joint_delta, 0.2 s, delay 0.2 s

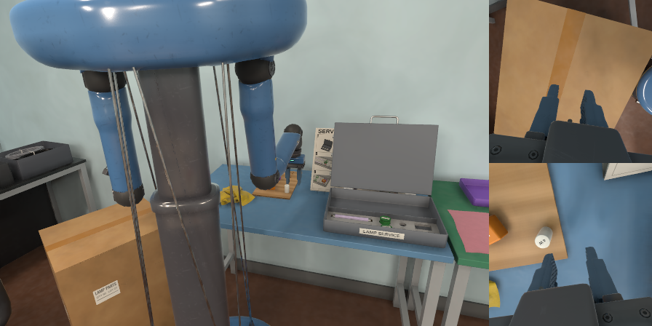R joints 31 1 108 -1 -110 -7, 385 -399 78, -1 -1 -100, -40 -92 1, 39. L joints 19 -5 117 1 -94 -68, 442 335 98, 30 9 -95, -71 -64 -28, 31. Torso joints 707. Base. Camera -852 -120 647, 94 -5 -35, -7 -100 -6

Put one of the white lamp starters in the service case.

R446526467504508556500 L500499501500500500500 B500500500
